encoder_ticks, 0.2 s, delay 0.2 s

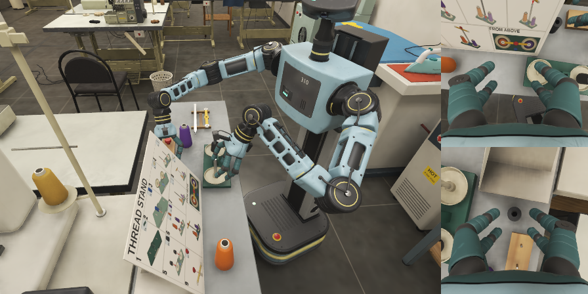R joints 70 28 -69 65 92 -74 39, 600 -97 84, 6 48 -88, 99 -15 -1, 46, tips 19 -31 131, 19 31 131, -19 31 131, -19 -31 131. L joints 53 38 -50 125 49 -100 139, 476 106 163, 45 -13 -88, -27 -96 1, 62, tips 19 39 131, 19 -39 131, -19 -39 131, -19 38 131. Torso joints 622. Base. Camera 725 631 754, -32 -68 -66, -91 42 1
2848,2370,1268,2783,3092,1201,2489,46,19,-31,131,19,31,131,-19,31,131,-19,-31,131,2647,2478,1481,3469,2608,910,3632,62,19,39,131,19,-39,131,-19,-39,131,-19,38,131,622,0,0,2048

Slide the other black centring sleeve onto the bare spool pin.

2837,2364,1263,2775,3082,1212,2483,46,19,-31,131,19,31,131,-19,31,131,-19,-31,131,2616,2589,1546,3363,2609,980,3598,62,19,39,131,19,-39,131,-19,-39,131,-19,39,131,622,0,0,2048
